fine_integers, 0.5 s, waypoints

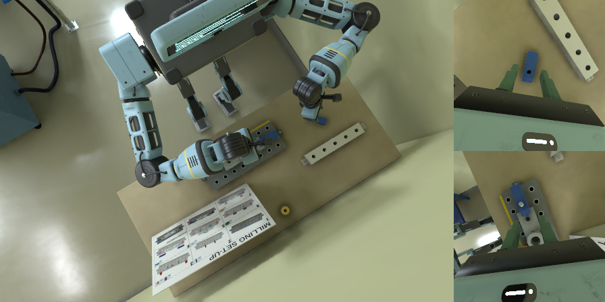R 463 -20 125, 7 41 -91, 98 -17 0, 39. L 473 258 64, 33 28 -90, 64 -77 0, 46. Base. Camera 558 -179 1199, -12 6 -99, 52 86 -2
46252,-2006,12525,-21662,-18149,-4693,3877,47320,25770,6422,-27492,-9998,-6223,4574,0,0,0

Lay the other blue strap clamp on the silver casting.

47264,-13569,13686,-25049,-14187,-5417,3877,47245,25316,4529,-27508,-10010,-6239,4574,20,43,2
